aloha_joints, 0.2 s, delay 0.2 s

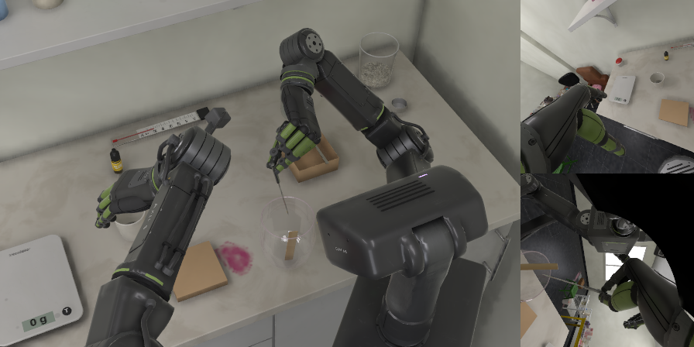R joints 21 61 18 104 146 -110 -108, 309 -308 1187, 34 74 -58, -82 54 20, 0, tips 16 35 125, 17 51 125, 6 45 62, -10 43 56, -22 42 51. L joints 132 9 -91 93 95 -90 84, 423 -60 1275, 0 0 -100, -100 0 0, 96, tips 15 12 123, 21 -106 124, 4 -106 125, -13 -107 122, -28 -104 102. Torso joints 473. Camera 16 501 2148, 25 -61 -75, -93 -37 -1
[2.297, 0.151, -1.584, 1.622, 1.651, -1.566, 1.471, 1.00, 0.015, 0.012, 0.123, 0.021, -0.106, 0.124, 0.004, -0.106, 0.125, -0.013, -0.107, 0.122, -0.028, -0.104, 0.102, 0.373, 1.066, 0.306, 1.808, 2.551, -1.915, -1.881, 0.00, 0.016, 0.035, 0.125, 0.017, 0.051, 0.125, 0.006, 0.045, 0.062, -0.010, 0.043, 0.056, -0.022, 0.042, 0.051, 0.473]

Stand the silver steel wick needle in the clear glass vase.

[2.297, 0.150, -1.585, 1.623, 1.650, -1.565, 1.472, 1.00, 0.015, 0.012, 0.123, 0.021, -0.106, 0.124, 0.004, -0.106, 0.125, -0.013, -0.107, 0.122, -0.028, -0.104, 0.102, 0.350, 1.040, 0.303, 1.790, 2.525, -1.948, -1.951, 0.01, 0.018, 0.047, 0.121, 0.018, 0.046, 0.123, 0.006, 0.044, 0.063, -0.011, 0.042, 0.056, -0.022, 0.042, 0.051, 0.474]
